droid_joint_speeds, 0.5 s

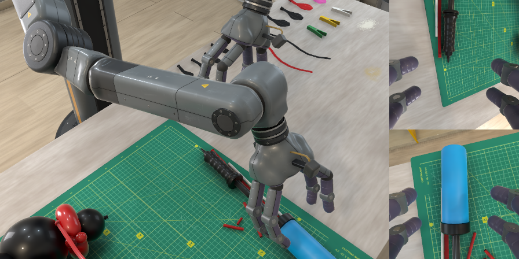R joints 58 22 -31 53 -148 72 -68, 903 -239 109, 49 -3 -87, -19 -98 -8, 94, tips 22 -56 176, 22 56 176, -22 56 176, -22 -56 176. L joints 49 18 -50 104 63 -90 146, 623 -108 176, 7 -49 -87, -16 -86 48, 93, tips 22 56 176, 22 -56 176, -22 -56 176, -22 56 176. Torso joints 584. Camera 1028 -659 757, -47 51 -72, 74 68 0

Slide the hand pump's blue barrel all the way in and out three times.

[0.12, -0.04, -0.20, -0.30, 0.13, -0.21, -0.02, 0.49, 0.000, 0.011, 0.000, 0.000, -0.014, 0.000, 0.000, -0.014, 0.000, 0.000, 0.014, 0.000, 0.00, 0.00, 0.00, 0.00, 0.00, 0.00, 0.00, 0.39, 0.000, 0.000, 0.000, 0.000, 0.000, 0.000, 0.000, 0.000, 0.000, 0.000, 0.000, 0.000, -0.001]
